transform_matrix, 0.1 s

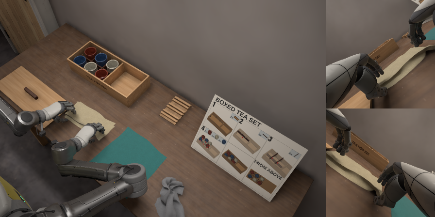R 532 47 34, 41 5 -91, 90 11 42, 40, tips 14 22 134, 25 78 135, 7 78 135, -11 79 131. L 523 228 34, 41 -3 -91, -91 6 -41, 38, tips 14 -24 134, 25 -78 136, 7 -78 135, -11 -79 132. Base. Camera 220 -686 1300, 42 38 -83, 65 -76 -2
right matrix: -0.124 0.902 0.414 0.532 0.992 0.113 0.049 0.047 -0.003 0.417 -0.909 0.034; gripper: 0.040; thumb: 0.014 0.022 0.134; index: 0.025 0.078 0.135; middle: 0.007 0.078 0.135; ring: -0.011 0.079 0.131
left matrix: -0.071 -0.909 0.410 0.523 -0.997 0.062 -0.035 0.228 0.006 -0.411 -0.912 0.034; gripper: 0.038; thumb: 0.014 -0.024 0.134; index: 0.025 -0.078 0.136; middle: 0.007 -0.078 0.135; ring: -0.011 -0.079 0.132
base: 0.000 0.000 0.000

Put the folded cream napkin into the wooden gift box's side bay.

right matrix: -0.141 0.915 0.377 0.533 0.990 0.133 0.047 0.045 -0.008 0.380 -0.925 0.040; gripper: 0.057; thumb: 0.013 0.013 0.133; index: 0.025 0.088 0.135; middle: 0.007 0.088 0.135; ring: -0.011 0.089 0.131
left matrix: -0.088 -0.925 0.369 0.523 -0.996 0.082 -0.034 0.229 0.001 -0.371 -0.929 0.040; gripper: 0.055; thumb: 0.012 -0.014 0.134; index: 0.025 -0.088 0.136; middle: 0.007 -0.088 0.135; ring: -0.011 -0.089 0.132
